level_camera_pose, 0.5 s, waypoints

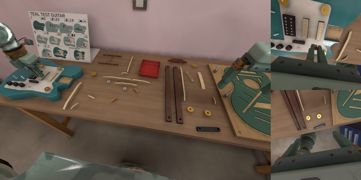R 318 237 197, 0 100 0, 98 0 -17, 110. L -504 389 406, 0 100 1, 98 0 -22, 11. Base. Head 10 52. Camera 1358, 0 79 62, 100 0 0
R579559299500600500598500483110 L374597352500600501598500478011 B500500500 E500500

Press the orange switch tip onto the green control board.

R580559299500600500598500483110 L374597351500600501598500478000 B460553500 E499500
